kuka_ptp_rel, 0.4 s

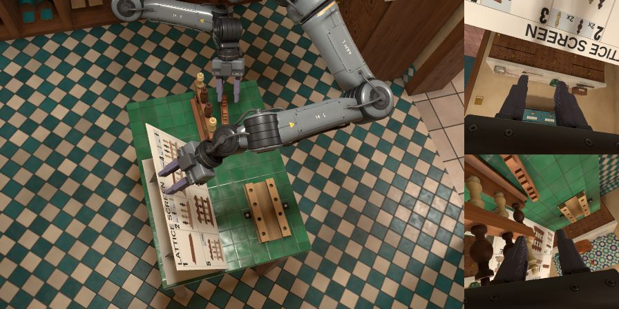R joints 33 -6 -125 105 74 -74 28, 174 207 986, 50 51 -71, -56 81 19, 42. L joints 13 68 -16 119 -46 -19 81, 537 313 1147, 68 -34 -65, 44 90 0, 39. Torso joints 575. Base. Camera 741 594 2156, -34 -20 -92, -66 75 8

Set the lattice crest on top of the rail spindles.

R: PTP_REL {A1 -13.48, A2 4.33, A3 10.16, A4 0.66, A5 0.87, A6 10.15, A7 18.03}
L: PTP_REL {A1 -0.21, A2 0.11, A3 0.06, A4 0.08, A5 0.12, A6 0.02, A7 0.01}
